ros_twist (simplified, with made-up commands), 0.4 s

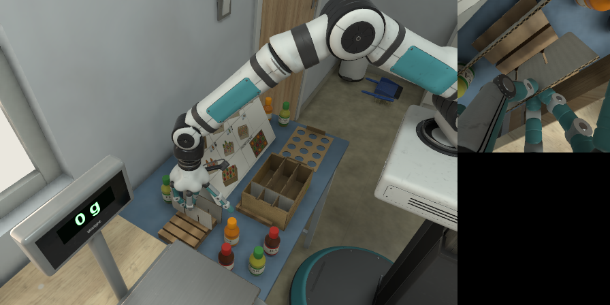R 592 367 124, 0 9 -100, 2 100 9, 0, tips 0 -6 145, 112 -36 130, 6 7 147, -5 7 147, -93 -30 144. Base. Camera 201 803 870, 38 -62 -69, -85 -53 1

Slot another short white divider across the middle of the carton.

twist: {linear: {x: -0.110, y: -0.147, z: 0.139}, angular: {x: 0.04, y: 0.02, z: 0.02}}
gripper: {position: 0.004}
thumb: {thumb_x: 0.000, thumb_y: -0.006, thumb_z: 0.003}
index: {index_x: -0.018, index_y: 0.006, index_z: 0.014}
middle: {middle_x: 0.003, middle_y: 0.005, middle_z: 0.003}
ring: {ring_x: -0.003, ring_y: 0.003, ring_z: 0.001}
little: {little_x: 0.006, little_y: 0.002, little_z: 0.002}
cmd_vel: {linear: {x: 0.000, y: 0.000}, angular: {z: 0.000}}
